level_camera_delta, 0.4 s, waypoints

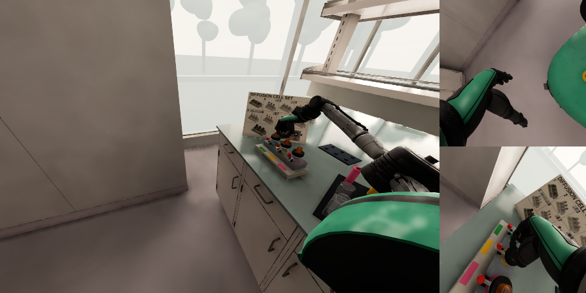R 324 341 636, -4 100 -2, -45 0 89, 0, tips 17 40 106, 19 51 107, 7 44 69, -10 41 61, -21 40 55. L -311 920 -184, -7 98 -20, 47 -14 -87, 96, tips 15 12 123, 21 -106 124, 4 -106 125, -13 -107 122, -28 -104 102. Base. Head -32 28. Camera 1338, 3 54 84, 100 -5 0

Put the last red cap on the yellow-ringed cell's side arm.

R495508489502476496501t500502499i500498499m500500499r500500500l500500500 L500500500 B500500500
